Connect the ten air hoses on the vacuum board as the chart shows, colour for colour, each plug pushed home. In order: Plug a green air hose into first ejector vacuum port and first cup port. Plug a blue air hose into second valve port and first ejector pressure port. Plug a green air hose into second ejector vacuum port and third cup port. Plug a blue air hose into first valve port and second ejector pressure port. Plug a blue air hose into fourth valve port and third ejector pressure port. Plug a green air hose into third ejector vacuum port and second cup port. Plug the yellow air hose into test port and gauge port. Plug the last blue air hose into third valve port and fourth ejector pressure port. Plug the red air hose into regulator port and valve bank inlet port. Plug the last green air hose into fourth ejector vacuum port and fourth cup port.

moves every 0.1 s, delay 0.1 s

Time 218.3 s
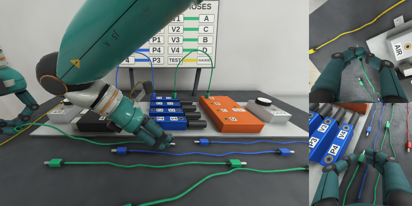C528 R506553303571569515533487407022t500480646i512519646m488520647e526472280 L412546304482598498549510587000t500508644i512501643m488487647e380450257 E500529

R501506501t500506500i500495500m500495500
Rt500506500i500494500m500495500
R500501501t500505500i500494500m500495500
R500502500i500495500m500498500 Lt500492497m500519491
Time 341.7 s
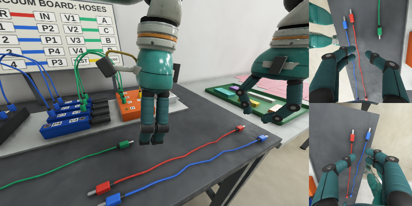C528 R568538306506600498562495422021t500480645i512519647m488519647e619460259 L497540288484598485485513598022t500520645i512481646m488481647e433473287 E500529

R514503480502491491500 L505503481494514510500
R513503480503491491500 L505504481495514510500
R513503480503491491500 L505504481495515510500
R512502482503492493500 L505503483496513509500e527494499
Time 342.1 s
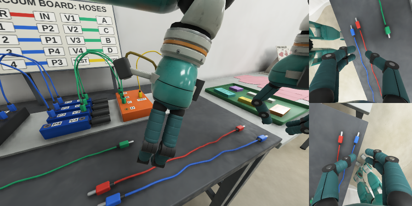C528 R573539299518598503570490429021t500480645i512519647m488519647e621459256 L499541281469593483502519598022t500520645i512481646m488481647e442473287 E500529

R506501490 L503501490498507505500e517492500
R502500497500499499500
L499501500500500500500
R499500501
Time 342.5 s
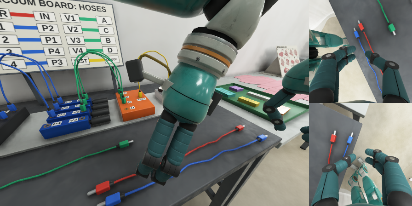C528 R576539295522597506573488433021t500480645i512519647m488519647e623458254 L499541277461591484510522597022t500520645i512481646m488481647e449471287 E500529

hold
hold
R501501500 L501500500
R501501500
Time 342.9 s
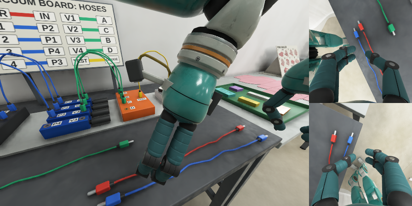C528 R576540295522597506573487433021t500480645i512519647m488519647e623458254 L499541277461591484510522597022t500520645i512481646m488481647e449471287 E500529

R501501500500500499500
hold
hold
L491504496498501506500e505496499
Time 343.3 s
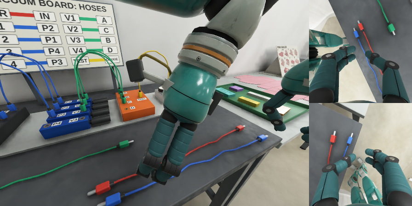C528 R576540295523597506573487433021t500480645i512519647m488519647e623459254 L500541277461591484510522597022t500520645i512481646m488481647e449471287 E500529

L481509492495502512500e510493499
L477510490495503515500e513492498
L477511491495502515500e514494498
L477512491495502515500e517494497
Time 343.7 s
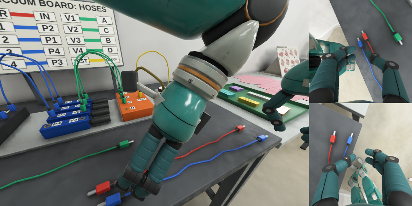C528 R576540295523597506573487433021t500480645i512519647m488519647e623459254 L490545273443580480508530595022t500520645i512481646m488481647e454469286 E500529

L478514491495502514500e515500497
L487509495
L495504499499501503500
L499501500
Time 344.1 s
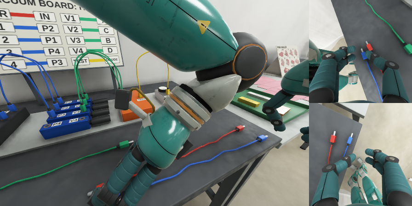C528 R576540295523597506573487433021t500480645i512519647m488519647e623459254 L484549271433571477506535594022t500520645i512481646m488481647e458469286 E500529

L500500500500500500500
L501501500
L501510501500499500500
L500519501500498500500
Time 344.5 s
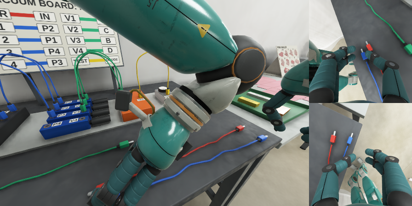C528 R576540295523597506573487433021t500480645i512519647m488519647e623459254 L484550271433571477505535593022t500520645i512481646m488481647e458469286 E500529

L500520501500498500500
L500517501t500496500i500503500m500504500
L500511500t500495500i500504500m500505500
L500505500t500495500m500505500
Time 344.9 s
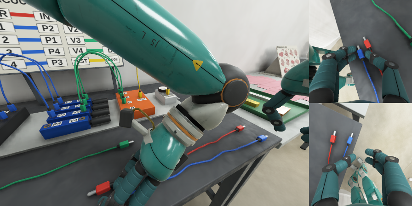C528 R576540295523597506573487433021t500480645i512519647m488519647e623459254 L484557271433570476503535594015t500516645i512483646m488483647e460475285 E500529

L500503499t500496501i500504501m500505500
L500503499t500497501i500504501m500505500
Lt500499501i500505500m500506500
L499503499t500503500i500506499m500501499
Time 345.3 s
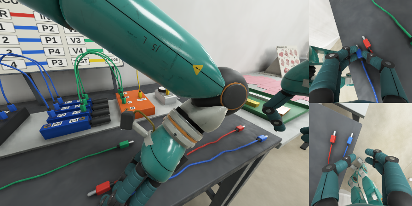C528 R576540295523597506573487433021t500480645i512519647m488519647e623459254 L484558272433570476503535594007t500511645i512487647m488486648e460476285 E500529

Li500506500
Lt500503501i500505500
Li500505500
Lt500492497i500508496m500510497
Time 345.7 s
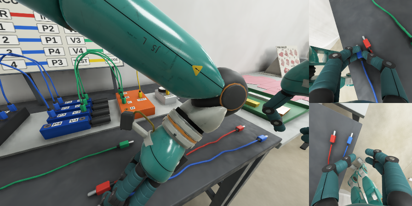C528 R576540295523597506573487433021t500480645i512519647m488519647e623459254 L484558272433570476503535594005t500512644i512492647m488486647e460476285 E500529

Lt500480489i500517490m500520491
Lt500471481i500524485m500526487
Li500521488
Lt500476485m500527486
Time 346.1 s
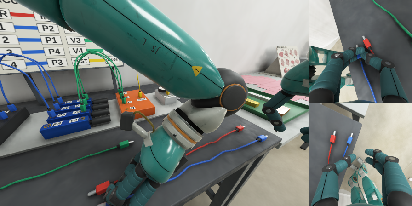C528 R576540295523597506573487433021t500480645i512519647m488519647e623459254 L484558271433570476503535593000t500507642i512503641m488487646e460476285 E500529

R500501502501500497500 L500495501501499497500i500513493m500528486
R499503506503500492500 L500487502503498494500t500477486
R498504510505499488500 L500484505504496490500t500480489i500510494m500526487
R499505511505499486500e480504522 L500487507505495486500t500485493i500506497m500522490
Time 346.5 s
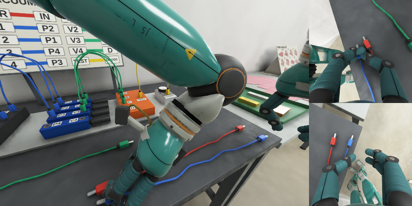C528 R576541297533594510572482433021t500480645i512519647m488519647e619460259 L484554272440577476503532595000t500507642i512503641m488486647e454471286 E500529

R499505511505500486500e479504523 L501490508506494484500t500491496i500502499m500517493
R499504512505500486500 L501491507507494483500t500493497i500501500m500515494
R499506511505499486500 L501492507507494483500
R499506511506499486500 L501490508508494484500t500491496
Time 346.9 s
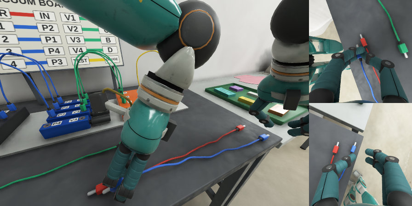C528 R576542302549586516568473432021t500480645i512519647m488519647e613461266 L485551275460589480502523597000t500508643i512502643m488486647e443465288 E500529

R500511511506500486500 L500491507508494484500
R500515512505500485500 L501490506508494484500
R499512508504499489500 L501493505506496489500
R499506503 L500497502
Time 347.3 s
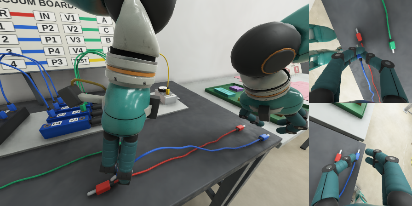C528 R576547307567571523562465429021t500480645i512519647m488519647e600469275 L486547279484598489497511599000t500508643i512501643m488487647e426460286 E500529

hold
hold
hold
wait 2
R499499500 L499501501
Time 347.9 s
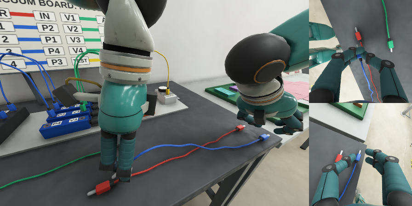C528 R576547307567571524562465430021t500480645i512519647m488519647e600469275 L486546279485598489497510599000t500508643i512501643m488487647e426459286 E500529

hold
hold
hold
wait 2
R503511500500498500500
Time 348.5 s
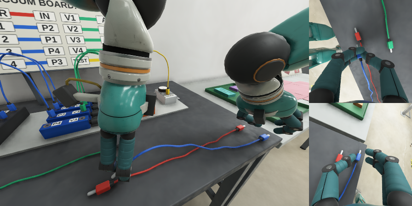C528 R576547307567571524562465430021t500480645i512519647m488519647e600469276 L486547279485598489497511599000t500508643i512501643m488487647e425460286 E500529

R505521500500497500500
R505522500500497500500
R502517500t500504500i500496500m500496500 Lm500516493
R500511500i500495500m500495500
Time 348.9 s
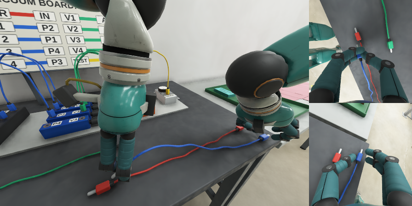C528 R578553307566571526564465432021t500480645i512519647m488519647e600473275 L486547279485598489497511599000t500508643i512501643m488487647e425460286 E500529

Rt500504500i500495500m500495500
R500504499t500503501i500495500m500495500
R501504499t500503501i500495500m500495500
Rt500503501i500495500m500498500
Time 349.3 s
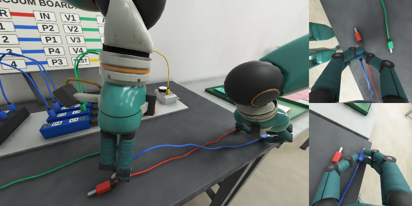C528 R577556308566571527565466432010t500487645i512514647m488514647e600474275 L486547279485598489497511599000t500508643i512501643m488487647e426460286 E500529

R502504498t500497501i500494500m500500499
Ri500494500
R502504498t500499500i500499499m500498499
Rt500512495i500492495m500488496
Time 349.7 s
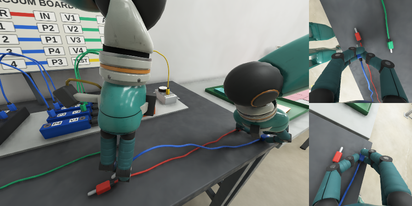C528 R577556308566570527565466432005t500489645i512508647m488515647e600474276 L486547279485598489497511599000t500508643i512501643m488487647e426460286 E500529

Rt500524488i500483491m500479492
Rt500530481i500476487m500473487 L500499500
Ri500480489m500473486
Rt500525484i500485491m500470485
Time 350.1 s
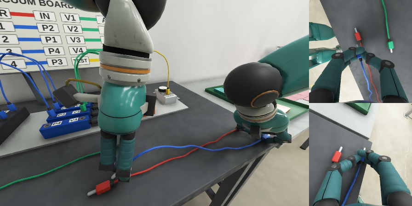C528 R577556308566570527564465432000t500494643i512499642m488514647e600475276 L486547279485598489497511599000t500508643i512501643m488487647e426460286 E500529

hold
R500496499498500503500
R499486499497500506500
R496479500496501511500t500521488i500489494m500472486 L499498501
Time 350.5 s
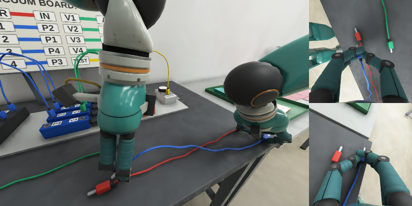C528 R577556307565572525565465432000t500494642i512498642m488514647e600474275 L486547279485598489497511599000t500508643i512501643m488487647e425460286 E500529

R491479499494501515500t500516492i500493496m500476489 L496496501
R478480499493503516500t500510496i500497499m500480492 L487488504499502502500
R463481500494505514500t500508497i500499500m500483493 L475478509497504503500
R453484502495506512500t500509496i500498499e481494512 L466470511497504502500
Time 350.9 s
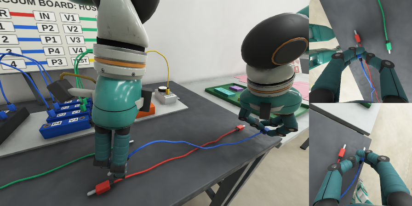C528 R570547307548586517570474433000t500493644i512499643m488514647e605466272 L482543280483598489499511599000t500508643i512501643m488487647e420456284 E500529

R448488502495507512500t500511495i500497498m500482492e476497514 L461467510499504500500
R447492501495506513500 L459465508501504496500t500491496i500503498m500517492
R447495501495504514500 L458465505503503493500t500491497i500503499m500517493
R448498501495503515500 L458465504504502491500
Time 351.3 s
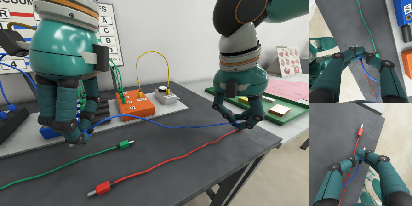C528 R551543307534594508568481429000t500493644i512499643m488514647e597466277 L467530284484598489504512599000t500508643i512502643m488487647e407449278 E500529

R448498501495503516500 L458464504504502491500t500490496
R447498501495503517500t500512495i500496498m500481492 L458464503504502490500t500487494i500505497m500518492e453485449
R447498501496503517500t500511495m500482492 L458465503504501490500t500489495i500503498m500517493
R448499501496504516500m500481492 L458465504504501490500t500490496m500516493
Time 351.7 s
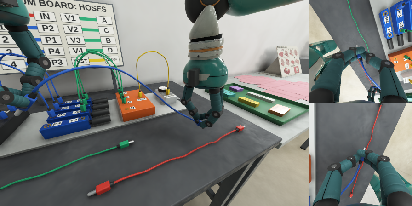C528 R527542308512599499568491427000t500493644i512499643m488514647e589470281 L449515286498600495509505600000t500509644i512502643m488487647e384442258 E500529

R448499501496504516500 L458466504504502490500
R463499501498502512500m500482492 L470476503503502493500m500517493
R485500500t500513494i500495498m500480491 L488490501t500489495
R499500501500500501500t500515493i500493497m500478490 Lt500488494i500504498m500518492
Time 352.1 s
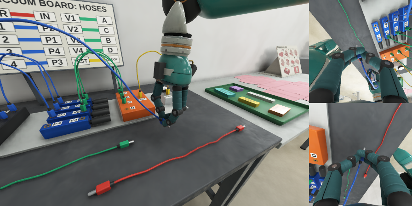C528 R506541308491599494565502424000t500493644i512499643m488514647e581475283 L434501288512599501511498599000t500509644i512502643m488487647e371440237 E500529

Rt500510495i500496498m500482492 L501500501t500489495m500517493
Ri500497498
hold
hold
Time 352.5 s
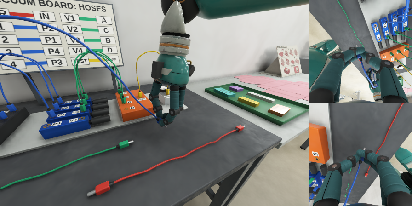C528 R506541308490599494565502424000t500493644i512499643m488514647e581475283 L433501288512599501511498599000t500508644i512502643m488487647e371440237 E500529

hold
R480494500499504504500 L479498504501499496500
R460488500498507508500 L456496507503499492500
R451485500498509510500 L445496507504499490500
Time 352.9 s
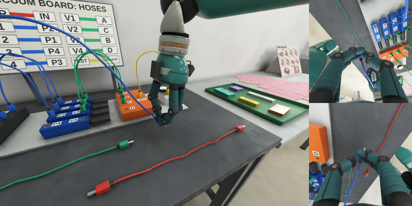C528 R503541308487599494563504422000t500493644i512499643m488514647e579476283 L430500289514599501511497599000t500509644i512502643m488487647e369441234 E500529

R451485500498509510500 L446496507504500490500
R453485500499509511500 L448495509504500491500
R453485500499509511500 L449496509504500491500
R452487500500510511500 L452504509504499490500
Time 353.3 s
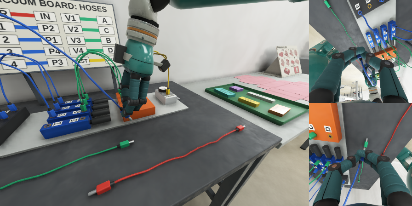C528 R479533308470595495550511414000t500493644i512499643m488514647e566477286 L405498293530595508509489599000t500509644i512502643m488487647e364443216 E500529

R450489500500510512500 L457514510505499489500
R451493500501511513500t500512495i500495498m500480491 L466528510505499489500
R453495500501512513500 L474539511506500489500
R455497500502511513500t500515492i500493496m500478489 L481546511507500489500
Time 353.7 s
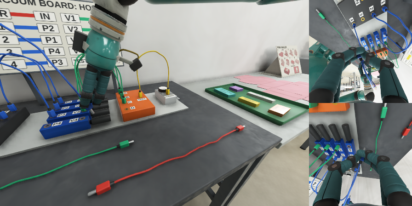C528 R460529309455589500536518408000t500493644i512499643m488514647e558479286 L390504297544589514505483598000t500509644i512502643m488487647e363445215 E500529

R456499500502511513500t500518490i500491495m500475488 L484548512507499489500t500488494i500505498m500519492
R457504501503510513500t500521488i500489493m500473486 L490548512506499489500t500485492i500507496m500521490
R459510502503509513500t500523486i500487492m500470484 L497546512506500490500t500481490i500509495m500524489e501516525
R466516504503505511500t500526483i500485490m500468482 L508539511505500492500t500482491m500523489
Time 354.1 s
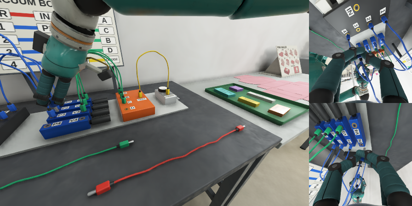C528 R440529309440579511517526405000t500493644i512498642m488514647e548483284 L383524303558578521500474596000t500508644i512502643m488487647e363450222 E500529

R475520505503502508500i500486491 L515527510504499493500t500486493i500506497m500521491
R487514504502501505500t500525484 L512516505502499496500t500489495i500503499m500518492
Rm500467482 Lt500490496i500502499
R500500500t500523486i500488493m500469483
